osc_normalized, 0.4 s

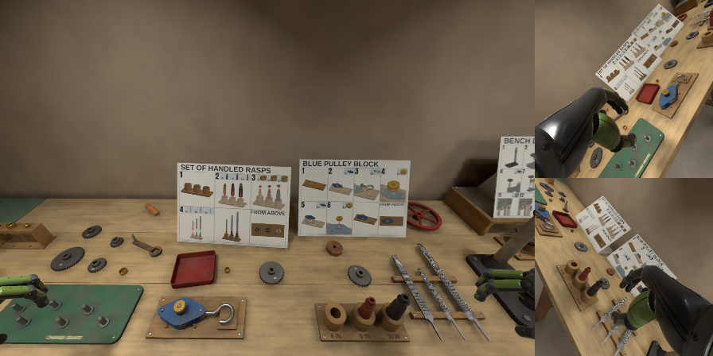R 270 -417 257, 22 12 -97, 84 48 25, 48, tips 15 16 124, 24 78 125, 6 79 125, -10 41 65, -21 39 60. L 272 425 255, 23 -13 -97, -84 48 -26, 47, tips 15 -16 124, 23 -78 125, 7 -78 125, -10 -40 66, -21 -39 60. Base. Camera 109 3 657, 82 -1 -57, -2 -100 0

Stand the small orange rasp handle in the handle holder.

[0.000, -0.002, -0.001, 0.000, 0.000, 0.000, 0.00, 0.000, 0.000, 0.000, 0.000, 0.000, 0.000, 0.000, 0.000, 0.000, 0.000, 0.000, 0.000, 0.000, 0.000, 0.000, 0.000, -0.002, 0.001, 0.000, 0.000, 0.000, 0.02, 0.000, 0.000, 0.000, 0.000, 0.000, 0.000, 0.000, 0.000, 0.000, 0.000, 0.000, 0.000, 0.000, 0.000, 0.000, 0.050, 0.175, 0.000]
